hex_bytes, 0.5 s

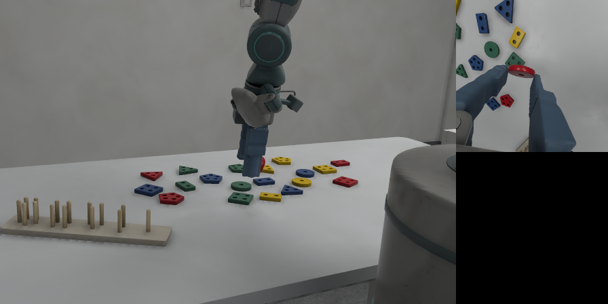R 58 292 966, -6 98 21, 14 22 -97, 44. Camera 383, 1 26 97, 100 -5 0

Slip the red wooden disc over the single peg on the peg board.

6AF8B17E07CC6247F09EF
